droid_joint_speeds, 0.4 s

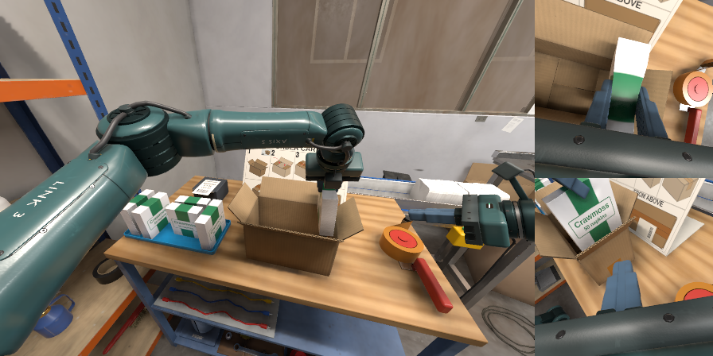R joints 16 57 7 114 -81 70 -30, 469 -278 233, 53 71 -47, 80 -60 0, 0. L joints 108 3 -93 82 -100 77 79, 530 -91 251, 50 -13 -86, -7 -99 11, 27. Torso joints 353. Base. Head 8 30. Camera 118 12 506, 86 12 -50, 14 -99 0

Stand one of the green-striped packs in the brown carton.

[0.00, 0.00, 0.01, 0.00, 0.00, 0.00, 0.00, 1.00, -0.27, 0.01, -0.22, 0.11, -0.30, -0.22, 0.21, 0.77, 0.000, 0.000, 0.000, 0.000, 0.00, 0.00]
